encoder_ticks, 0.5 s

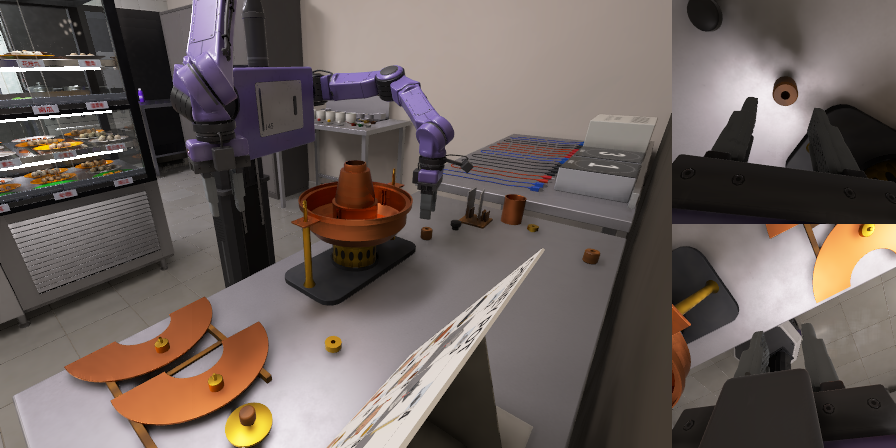R joints 158 -5 -38 120 38 -55 -10, 377 -439 224, 0 0 -100, -44 -90 0, 36. L joints 97 12 62 65 85 82 34, 591 60 85, 1 0 -100, 15 -99 0, 52. Torso joints 724. Base. Camera 880 -820 455, -51 75 -41, 83 56 -2
3842,1994,1616,3411,2482,1418,1931,36,3155,2180,2753,2792,3014,2979,2433,52,724,0,0,2048

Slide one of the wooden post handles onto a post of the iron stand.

3842,1994,1616,3411,2482,1418,1931,36,3126,2168,2749,2766,3010,2959,2433,52,724,0,0,2048
